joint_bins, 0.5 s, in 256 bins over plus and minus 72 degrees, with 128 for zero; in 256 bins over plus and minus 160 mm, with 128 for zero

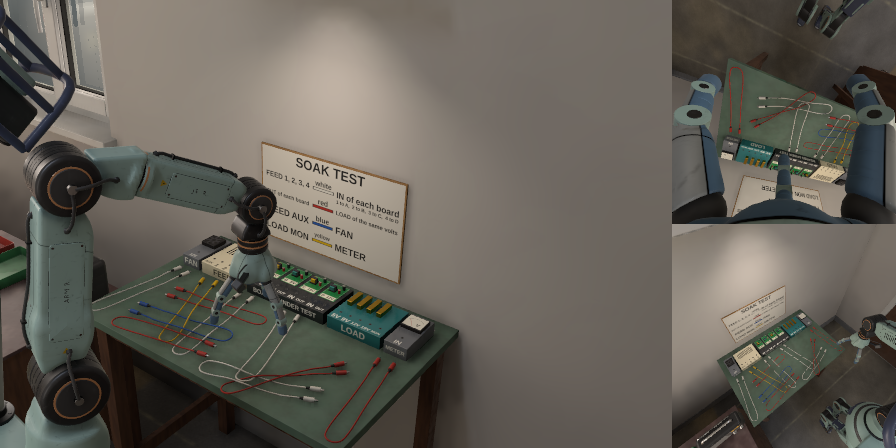R joints 14 -7 114 2 65 -105, 335 -83 316, 0 0 -100, 0 100 0, 142, tips 0 -82 147, 71 41 147, -71 41 147. Torso joints 262. Base. Camera -465 -1004 1131, 67 59 -45, 67 -74 3

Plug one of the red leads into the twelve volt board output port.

129 128 128 129 128 127 255 128 128 128 128 128 128 128 128 128 128 192 191 135
